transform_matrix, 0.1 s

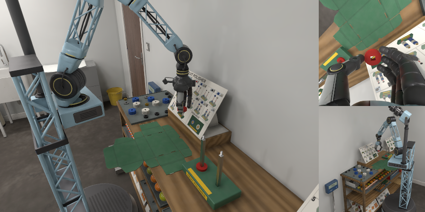R 530 -322 247, 0 1 -100, 78 62 0, 46, tips 0 -33 176, 30 28 177, 0 37 179, -30 27 177. Base. Camera -86 -1053 740, 48 75 -45, 83 -56 -5
matrix: -0.623 0.782 -0.002 0.530 0.782 0.623 0.006 -0.322 0.006 0.002 -1.000 0.247; gripper: 0.046; thumb: 0.000 -0.033 0.176; index: 0.030 0.028 0.177; middle: 0.000 0.037 0.179; ring: -0.030 0.027 0.177
base: 0.000 0.000 0.000

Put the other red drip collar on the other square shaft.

matrix: -0.683 0.731 -0.007 0.516 0.731 0.683 0.004 -0.374 0.008 -0.003 -1.000 0.254; gripper: 0.031; thumb: 0.000 -0.027 0.175; middle: 0.000 0.028 0.177
